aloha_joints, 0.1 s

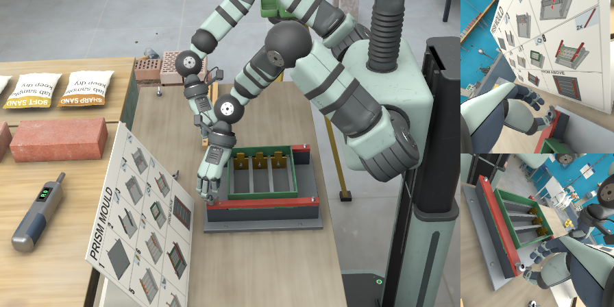R joints 133 17 19 97 -15 -51 -99, 454 -95 109, 1 0 -100, -40 92 0, 22, tips 12 22 104, 20 56 105, 6 56 105, -8 33 55. L joints 141 -13 40 110 60 -26 75, 450 109 108, 1 -2 -100, -41 -91 1, 21, tips 13 -23 104, 20 -57 105, 5 -56 105, -8 -34 55. Torso joints 721. Base. Camera 346 1166 1065, 4 -78 -63, -100 -1 -5
[2.455, -0.227, 0.701, 1.914, 1.046, -0.457, 1.316, 0.26, 0.013, -0.023, 0.104, 0.020, -0.057, 0.105, 0.005, -0.056, 0.105, -0.008, -0.034, 0.055, 2.319, 0.295, 0.336, 1.697, -0.260, -0.886, -1.723, 0.27, 0.012, 0.022, 0.104, 0.020, 0.056, 0.105, 0.006, 0.056, 0.105, -0.008, 0.033, 0.055, 0.721, 0.000, 0.000, 0.000]

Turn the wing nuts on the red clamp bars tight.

[2.438, -0.234, 0.696, 1.905, 1.049, -0.459, 1.332, 0.27, 0.012, -0.024, 0.104, 0.020, -0.058, 0.106, 0.005, -0.056, 0.105, -0.008, -0.034, 0.055, 2.300, 0.283, 0.332, 1.681, -0.269, -0.901, -1.749, 0.27, 0.011, 0.022, 0.104, 0.020, 0.056, 0.105, 0.006, 0.056, 0.105, -0.008, 0.033, 0.055, 0.721, 0.000, 0.000, 0.000]
